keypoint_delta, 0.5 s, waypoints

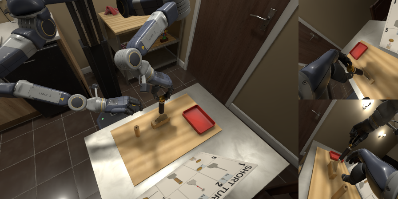R -86 548 377, 57 82 4, 82 -57 7, 43, tips 15 18 124, 24 77 125, 6 76 125, -10 40 66, -21 39 60. L 37 481 396, 0 100 -1, -97 0 -25, 20, tips 14 -28 124, 24 -62 126, 6 -63 125, -10 -43 56, -22 -42 51. Base. Camera 1521, -3 78 62, 100 4 0

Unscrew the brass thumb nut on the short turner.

R500500501495503499503498499t500500500i500500500m500500500r500500500l501500501 L501500499522501490472501513t504482495i498510496m500507497r500501501l501500501 B500500500
